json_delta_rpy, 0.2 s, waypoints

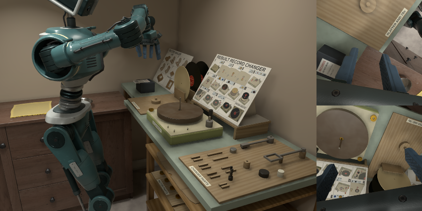R 368 86 367, 15 23 -96, -84 54 0, 110. L 312 445 300, -2 -3 -100, -70 -72 4, 36. Base. Camera 539 -1184 583, -9 93 -35, 99 10 1

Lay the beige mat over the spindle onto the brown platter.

{"right": {"position": {"x": 0.0, "y": -0.3, "z": 0.0}}, "left": {"position": {"x": -0.1, "y": -0.2, "z": 0.2}, "rotation": {"roll": -0.1, "pitch": -0.2, "yaw": 0.0}}, "base": {"forward": -4.6, "left": 20.8, "turn_left": -6.2}}
